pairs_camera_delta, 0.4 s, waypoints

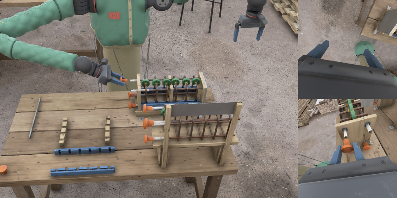R -137 -92 1575, 85 34 39, 7 68 -73, 34. L 492 -305 1562, -2 73 68, -99 7 -11, 110. Base. Camera 1154, 2 -74 -68

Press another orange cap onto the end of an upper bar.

R: position x=+15 y=-1 z=+0 rotation rx=+0.0 ry=-0.1 rz=-0.7 grip=-34 | L: position x=+0 y=+0 z=+0 | base forward=+0 left=+0 turn_left=+0.0
